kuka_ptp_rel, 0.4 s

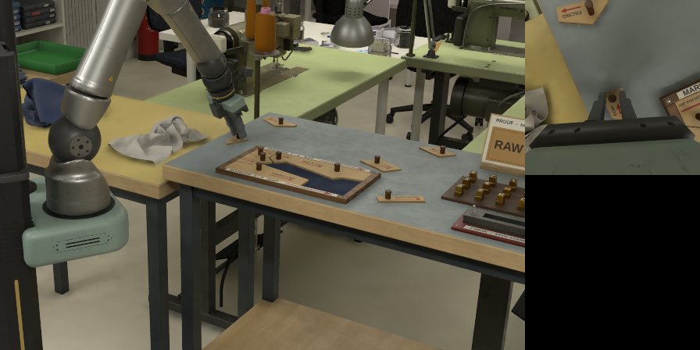R joints 1 20 25 119 -34 21 38, 528 165 24, 39 9 -92, 20 -98 0, 24. Torso joints 454. Base. Camera -418 -1799 768, 43 82 -37, 89 -45 2

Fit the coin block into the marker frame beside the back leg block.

PTP_REL {A1 -0.03, A2 0.01, A3 -0.01, A4 0.01, A5 -0.03, A6 -0.05, A7 0.04}
GRIP(0.3)
